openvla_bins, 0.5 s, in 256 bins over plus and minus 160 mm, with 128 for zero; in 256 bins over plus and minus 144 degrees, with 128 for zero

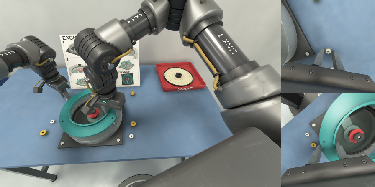R -117 82 498, -2 67 75, -96 -22 18, 45. L -412 15 655, 0 67 74, -87 -36 32, 28. Base. Camera 528, 0 -67 -74

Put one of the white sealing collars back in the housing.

128 142 143 128 128 128 80 128 135 136 128 128 128 1 128 128 128
